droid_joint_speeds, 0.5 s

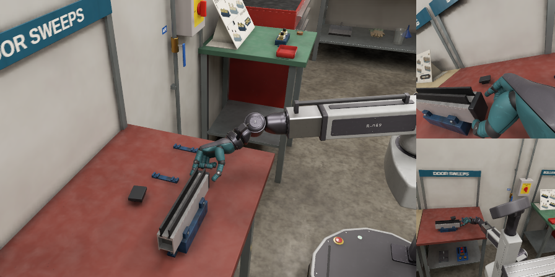R joints -17 85 81 48 -35 12, 703 332 84, 3 83 -56, 100 -4 -1, 32, tips 15 12 122, 15 83 123, 6 35 84, -9 30 74, -18 31 66. Torso joints 582. Base. Camera 417 1191 834, 25 -79 -56, -95 -30 0

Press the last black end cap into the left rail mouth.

[0.07, 0.21, 0.075, -0.20, -0.26, 0.09, 0.66, 0.000, 0.000, 0.000, 0.000, 0.000, 0.000, 0.001, 0.001, 0.003, 0.000, 0.002, 0.007, -0.001, 0.002, 0.005, 0.000, 0.000, 0.000, 0.000]
